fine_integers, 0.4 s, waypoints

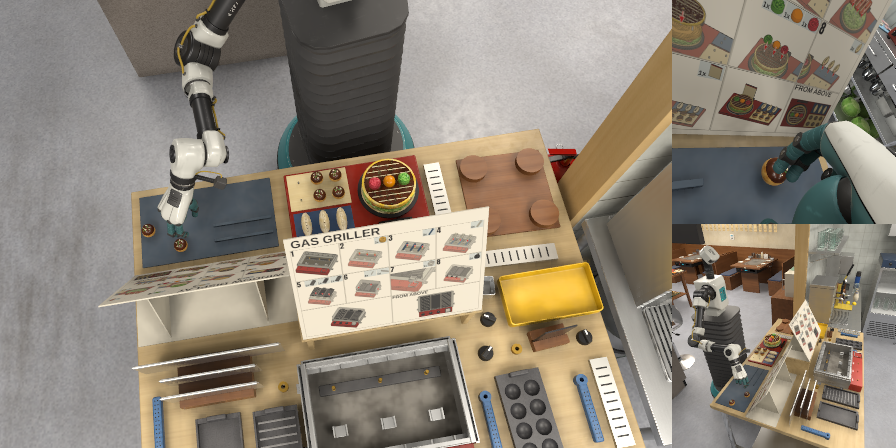R 444 -561 79, -1 0 -100, 72 -70 -1, 42, tips 14 18 124, 24 75 126, 6 76 126, -10 41 66, -21 39 60. Base. Camera 1127 -327 1538, -36 9 -93, 28 96 -2
44400,-56126,7943,-28890,-12166,80,4215,1421,1832,12405,2367,7531,12565,594,7564,12569,-1022,4059,6600,-2099,3923,5962,0,0,0

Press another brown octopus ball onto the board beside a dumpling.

46315,-60564,7832,-28107,-13994,-58,4185,1435,1839,12407,2365,7540,12564,587,7554,12568,-1029,4055,6523,-2130,3925,5893,-11,-5,-3
